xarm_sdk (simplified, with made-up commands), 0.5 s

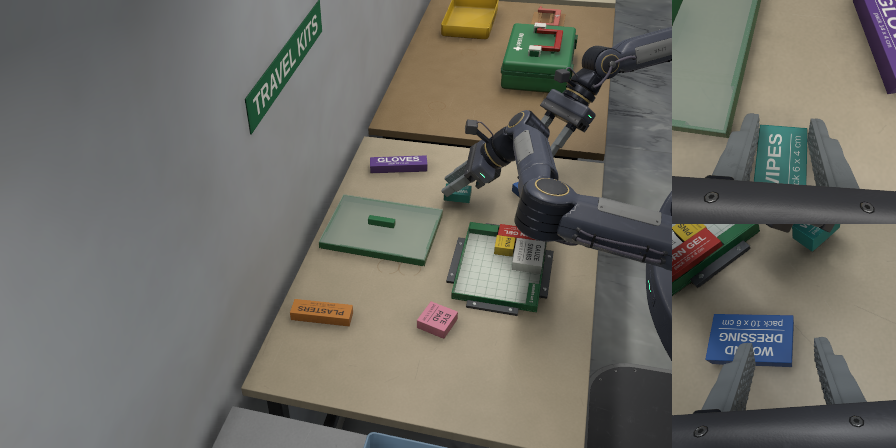R 421 -252 100, 46 54 -70, 77 -64 0, 46. L 611 -130 53, 71 2 -70, 3 -100 0, 38. Base. Camera 398 1289 1117, 25 -73 -63, -96 -28 -6
right.set_servo_cartesian([420.9, -252.0, 100.3, -179.9, -45.2, 49.9])
right.set_gripper_position(352)
left.set_servo_cartesian([611.3, -130.5, 52.6, -179.8, -45.3, 1.4])
left.set_gripper_position(290)
base.move(0.0, 0.0, 0.0)

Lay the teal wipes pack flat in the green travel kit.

right.set_servo_cartesian([420.7, -251.4, 100.5, -180.0, -45.2, 49.9])
left.set_servo_cartesian([543.6, -18.7, 72.8, -179.8, -45.4, 0.4])
left.set_gripper_position(275)
